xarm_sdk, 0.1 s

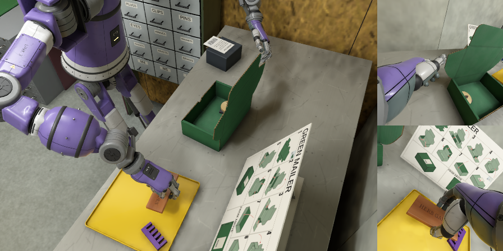R 479 -382 80, 0 0 -100, 99 14 0, 47, tips 15 14 124, 24 77 125, 7 77 125, -10 41 57. L 489 221 150, -16 -69 -70, -98 18 5, 0, tips 64 -96 80, 23 -81 104, 5 -84 111, -13 -78 105. Base. Camera 799 -704 914, -35 53 -77, 87 50 -5
right.set_servo_cartesian([478.9, -381.8, 80.3, 180.0, -0.1, 98.2])
right.set_gripper_position(418)
right.move_thumb(15.0, 14.5, 124.2)
right.move_index(23.5, 76.5, 125.1)
right.move_middle(6.6, 76.9, 125.4)
right.move_ring(-9.8, 41.3, 57.4)
left.set_servo_cartesian([488.9, 220.7, 150.2, 176.3, -45.3, -98.0])
left.set_gripper_position(0)
left.move_thumb(64.1, -95.9, 79.9)
left.move_index(22.9, -80.5, 104.5)
left.move_middle(5.1, -84.4, 111.5)
left.move_ring(-13.3, -77.9, 105.4)
base.move(0.0, 0.0, 0.0)

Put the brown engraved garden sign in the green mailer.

right.set_servo_cartesian([473.9, -350.7, 89.3, 180.0, -0.1, 96.7])
right.set_gripper_position(287)
right.move_thumb(15.9, 29.3, 122.1)
right.move_index(22.8, 68.9, 124.1)
right.move_middle(6.5, 68.9, 123.8)
right.move_ring(-9.8, 42.3, 55.6)
left.set_servo_cartesian([488.8, 221.1, 150.3, 176.3, -45.4, -98.0])
left.move_index(23.0, -80.6, 104.5)
left.move_middle(5.1, -83.9, 110.7)
left.move_ring(-13.3, -78.1, 105.5)
